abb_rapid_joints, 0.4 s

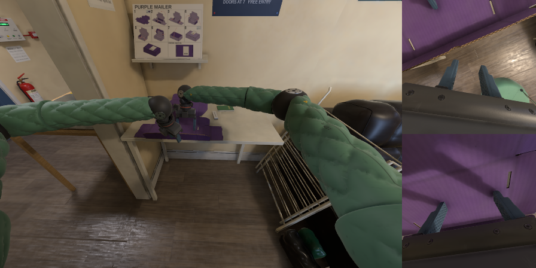R joints 91 10 -98 74 -73 90 63, 814 130 17, -27 0 -96, -1 -100 0, 89. L joints 91 53 -91 129 73 -79 42, 653 159 74, 31 -10 -95, -57 -81 -10, 40. Torso joints 529. Base. Camera 148 7 501, 78 4 -62, 5 -100 0
T_ROB_R: MoveAbsJ [90.9,10.0,-97.6,73.9,-73.3,89.8,63.2], vmax, fine, tool0;
T_ROB_R: g_MoveTo 89.4;
T_ROB_L: MoveAbsJ [90.9,53.2,-91.4,129.3,73.1,-79.2,41.8], vmax, fine, tool0;
T_ROB_L: g_MoveTo 40.4;
Set_torso [529.4];
Set_base [0.0,0.0,0.0];

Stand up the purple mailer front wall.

T_ROB_R: MoveAbsJ [90.6,10.1,-97.8,74.0,-73.4,89.6,63.1], vmax, fine, tool0;
T_ROB_R: g_MoveTo 90.0;
T_ROB_L: MoveAbsJ [92.8,57.7,-92.6,127.3,77.8,-71.6,1.2], vmax, fine, tool0;
Set_torso [527.3];
Set_base [0.1,-0.1,0.0];
